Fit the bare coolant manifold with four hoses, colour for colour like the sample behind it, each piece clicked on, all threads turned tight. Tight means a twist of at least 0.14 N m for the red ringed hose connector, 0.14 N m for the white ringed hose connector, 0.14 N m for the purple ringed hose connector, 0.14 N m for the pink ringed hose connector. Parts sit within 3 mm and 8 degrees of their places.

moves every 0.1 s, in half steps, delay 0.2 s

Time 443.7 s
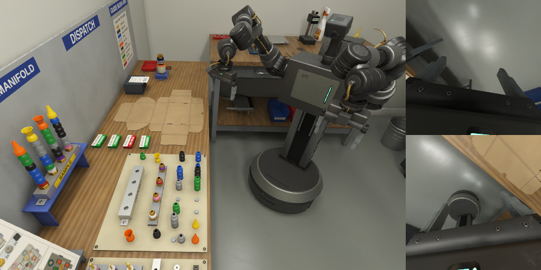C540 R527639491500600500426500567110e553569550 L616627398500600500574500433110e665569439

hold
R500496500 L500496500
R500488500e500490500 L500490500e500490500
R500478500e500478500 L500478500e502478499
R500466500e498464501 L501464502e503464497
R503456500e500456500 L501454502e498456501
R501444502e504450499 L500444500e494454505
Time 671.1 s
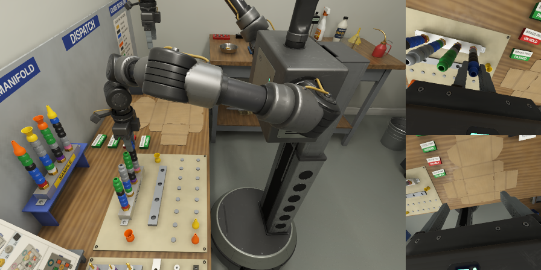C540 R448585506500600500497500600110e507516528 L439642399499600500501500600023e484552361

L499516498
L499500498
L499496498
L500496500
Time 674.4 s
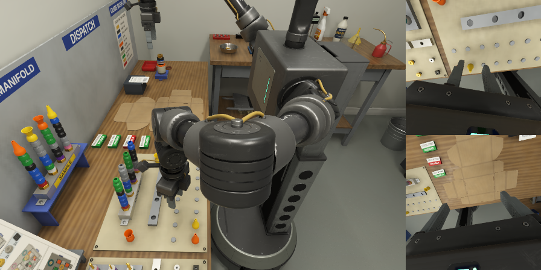C540 R447585506500600500497500600110e507516528 L486653347500600500539500592039e518560299

L546524452499516498500
L530516467499514498500
L516508484500510500500
hold
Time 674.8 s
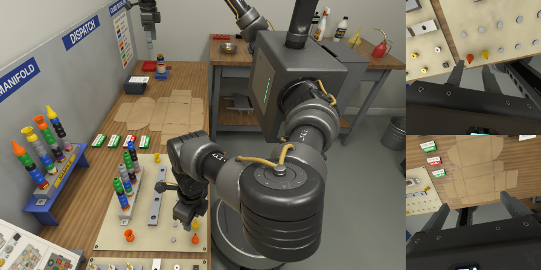C540 R447585505500600500497500600110e507516528 L497659336500600500548500587039e529565291

hold
hold
hold
L499524498
L500550497
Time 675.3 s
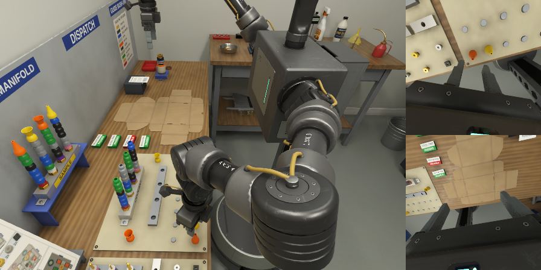C540 R447585506500600500497500600110e507516528 L498660335500600500551500586039e530566290

L500576497e484560500
L500582497e489568496
L502576499e490564500
Re500500500 L502560499
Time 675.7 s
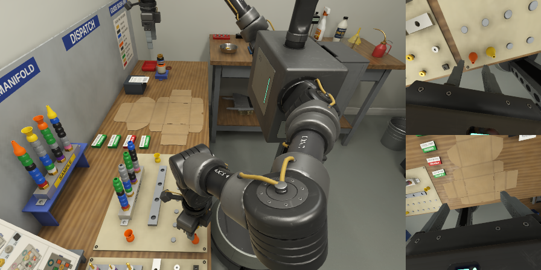C540 R447585506500600500497500600110e507516528 L498669334500600500551500586039e528574290

L501536502
L500518500
L501508502
hold
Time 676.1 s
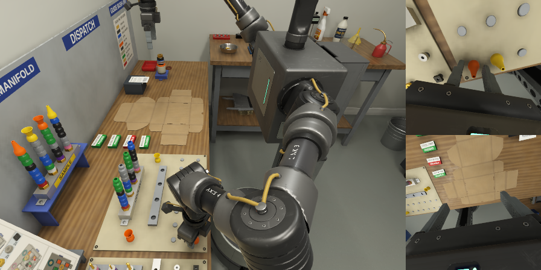C540 R447585505500600500497500600110e507516528 L498680334500600500551500586039e526579290

hold
L500500500500500500479
hold
hold
hold
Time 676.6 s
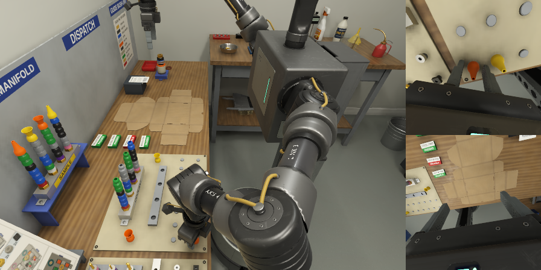C540 R447585505500600500497500600110e507516528 L498681334500600500551500586032e526580290

hold
L500498500500500500491
hold
hold
L500500500
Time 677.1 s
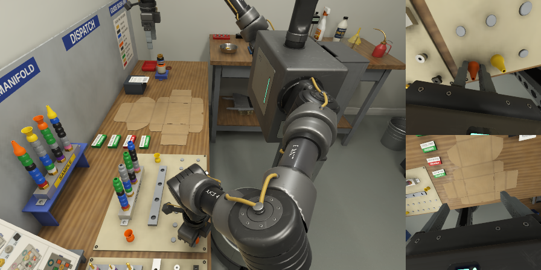C540 R447585506500600500497500600110e507516528 L498680334500600500551500586024e526580290

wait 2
L498484501
L491464505
L469444513
L448432522
L428428529
